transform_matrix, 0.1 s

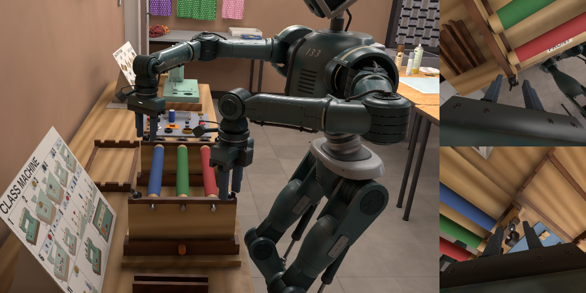R 572 -66 181, 0 0 -100, 68 -73 0, 42. L 415 323 182, 0 0 -100, -75 -66 0, 42. Base. Camera 679 1200 651, -24 -90 -37, -97 24 5
right matrix: 0.734 0.680 0.001 0.572 0.680 -0.734 0.003 -0.066 0.002 -0.001 -1.000 0.181; gripper: 0.042
left matrix: 0.658 -0.753 0.000 0.415 -0.753 -0.658 -0.003 0.323 0.002 0.002 -1.000 0.182; gripper: 0.042
base: 0.000 0.000 0.000

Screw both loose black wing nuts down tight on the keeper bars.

right matrix: 0.313 0.950 0.000 0.571 0.950 -0.313 0.002 -0.065 0.002 -0.001 -1.000 0.181
left matrix: 0.939 -0.345 0.002 0.415 -0.345 -0.939 -0.002 0.323 0.003 0.001 -1.000 0.182
